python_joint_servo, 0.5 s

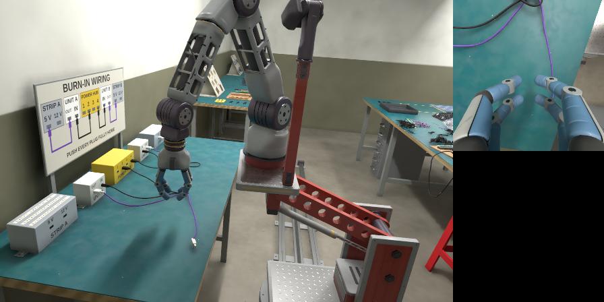R joints -51 27 125 -8 31 -129, 565 322 106, 2 -8 -100, -99 -11 -1, 19, tips 19 -18 147, 18 18 147, -18 17 147, -18 -17 147. Torso joints 409. Base. Camera 363 1203 570, 5 -94 -34, -99 -8 6
arm.servo_j([-0.889, 0.471, 2.178, -0.132, 0.547, -2.252])
arm.gripper.move(0.019)
arm.move_thumb(0.019, -0.018, 0.147)
arm.move_index(0.018, 0.018, 0.147)
arm.move_middle(-0.018, 0.017, 0.147)
arm.move_ring(-0.018, -0.017, 0.147)
torso.move(0.409)
base.move(0.000, 0.000, 0.000)

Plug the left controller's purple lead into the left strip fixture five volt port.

arm.servo_j([-1.018, 0.580, 2.218, -0.205, 0.417, -2.323])
arm.gripper.move(0.020)
arm.move_middle(-0.018, 0.018, 0.147)
